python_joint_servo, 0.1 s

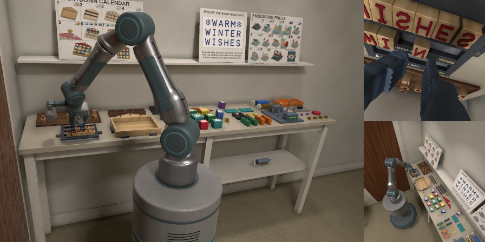R joints -62 22 119 -67 31 109, 389 433 56, 59 11 -80, -19 98 0, 23. Torso joints 39. Base. Camera -867 211 609, 90 -21 -38, -19 -98 9
arm.servo_j([-1.088, 0.391, 2.082, -1.173, 0.535, 1.904])
arm.gripper.move(0.023)
torso.move(0.039)
base.move(0.000, 0.000, 0.000)

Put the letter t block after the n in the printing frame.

arm.servo_j([-1.072, 0.397, 2.018, -1.068, 0.555, 1.562])
arm.gripper.move(0.027)
